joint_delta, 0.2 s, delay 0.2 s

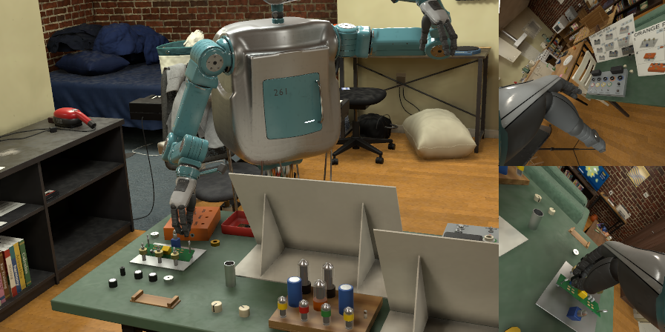R joints -7 21 18 118 0 -83 40, 367 -462 90, 0 -1 -100, 67 -75 0, 4, tips 15 36 125, 24 56 126, 7 54 126. L joints 82 58 -29 119 76 -115 45, 415 315 492, 0 0 -100, -100 0 0, 96, tips 15 12 123, 21 -106 124, 4 -106 125. Torso joints 388. Base. Camera 1996 -953 807, -88 37 -31, 41 91 -6

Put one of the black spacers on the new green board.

R508492485478485517507496t499507498i499496499m499495498 B500500500
